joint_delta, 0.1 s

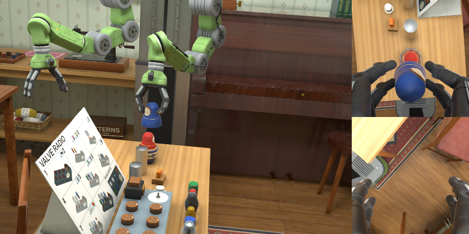R joints 29 -20 84 52 124 152 132, 450 -368 226, 7 9 -99, 75 -66 -1, 126, tips 18 -74 147, 18 74 147, -18 74 147, -18 -74 147. L joints -24 -28 68 80 126 130 -118, 469 59 203, 30 0 -95, -3 -100 0, 47, tips 18 32 146, 18 -32 147, -18 -32 147, -18 33 147. Torso joints 741. Base. Camera 2008 366 759, -93 -13 -35, -16 99 6

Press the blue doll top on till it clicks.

Rr500500500 L500500500500500500500501t500500500i500500500m500510498r500490498
